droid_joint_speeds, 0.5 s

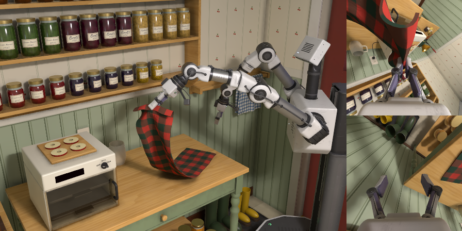R joints 148 -15 113 -3 -24 22, 545 -220 148, 21 -21 -96, 20 97 -17, 81. L joints 133 16 29 -16 -54 -35, 801 482 472, 70 25 -67, 17 85 50, 5. Torso joints 607. Camera 482 1867 971, 15 -92 -36, -99 -16 -1

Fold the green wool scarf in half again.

[0.00, 0.00, 0.00, 0.00, 0.00, 0.00, 0.16, 0.00, 0.00, 0.01, 0.00, 0.01, 0.00, 1.00, 0.000]
